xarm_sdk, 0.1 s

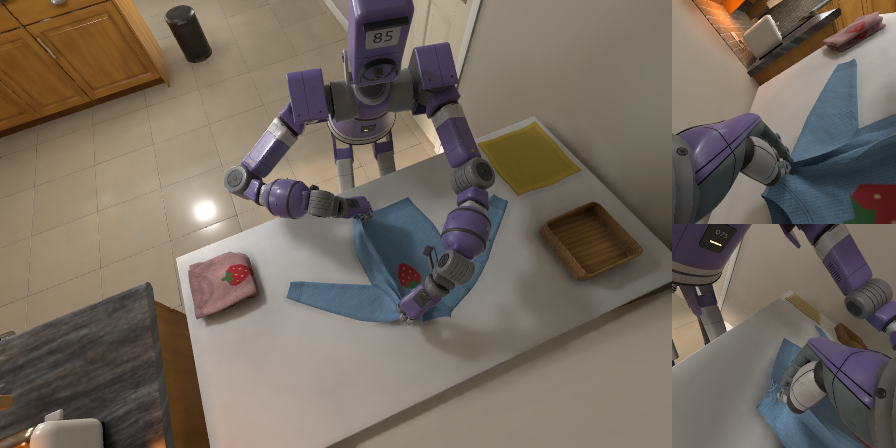R 346 -89 858, -2 6 -100, -26 96 6, 0, tips 14 43 122, 16 58 125, 4 57 124, -12 53 122. L 677 -1 855, 2 -7 -100, -49 87 -7, 0, tips 15 -47 121, 22 -55 125, 4 -53 124, -12 -50 122. Base. Camera 888 -149 1833, -47 -2 -88, 13 99 -9
right.set_servo_cartesian([346.3, -88.9, 858.1, 176.3, -0.2, -164.7])
right.set_gripper_position(0)
right.move_thumb(13.7, 43.0, 121.7)
right.move_index(16.2, 57.8, 124.7)
right.move_middle(3.6, 57.0, 124.3)
right.move_ring(-12.4, 52.6, 122.1)
left.set_servo_cartesian([676.8, -1.1, 854.6, -175.8, -0.8, -150.5])
left.set_gripper_position(0)
left.move_thumb(14.7, -46.9, 121.3)
left.move_index(22.0, -54.8, 125.2)
left.move_middle(3.6, -53.1, 123.8)
left.move_ring(-12.4, -50.3, 121.8)
base.move(0.0, 0.0, 0.0)

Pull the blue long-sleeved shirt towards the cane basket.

right.set_servo_cartesian([345.5, -92.0, 880.1, 174.5, -0.1, -164.7])
right.move_thumb(19.5, 71.9, 105.7)
right.move_index(20.1, 36.8, 115.7)
right.move_middle(4.4, 47.7, 120.1)
right.move_ring(-12.4, 53.0, 121.9)
left.set_servo_cartesian([674.8, -4.0, 876.7, -173.5, -1.7, -150.5])
left.move_thumb(19.2, -73.5, 106.0)
left.move_index(19.3, -34.0, 115.1)
left.move_middle(4.3, -45.8, 120.4)
left.move_ring(-12.4, -51.0, 121.8)
